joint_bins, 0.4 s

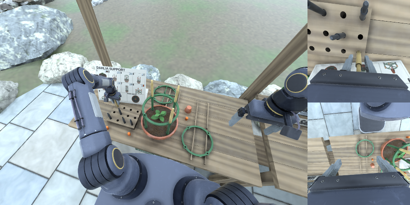R joints -35 -8 -24 110 -23 82 15, 321 -259 483, 0 0 -100, 0 100 0, 110. L joints 35 62 2 66 -27 44 -16, 514 473 89, 0 0 -100, 0 100 0, 36. Torso joints 576. Base. Camera 43 21 900, 56 16 -81, 28 -96 0

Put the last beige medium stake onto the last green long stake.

128 128 128 128 128 128 128 255 128 129 128 127 128 129 128 3 128 128 128 128
